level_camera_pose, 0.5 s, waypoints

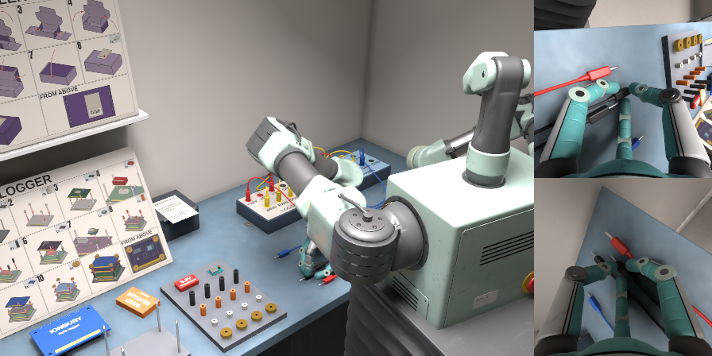R 526 895 1470, 51 75 43, -58 66 -48, 17, tips 0 -18 146, 16 4 146, -14 5 145. L 106 895 1143, -34 75 -57, -39 -66 -64, 19, tips 0 19 146, 16 -5 145, -16 -5 145. Base. Camera 910, 0 49 87, 100 0 0
R632724617551575543442566452017t500500500i500500500m500500500 L527724536466575443461434436019t500500500i500500500m500500500 B500500500

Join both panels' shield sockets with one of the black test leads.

R632725618551575542442566452012t500508500i498504501m501503501 L526725536466575443461434436014t500494500i498497501m502498501
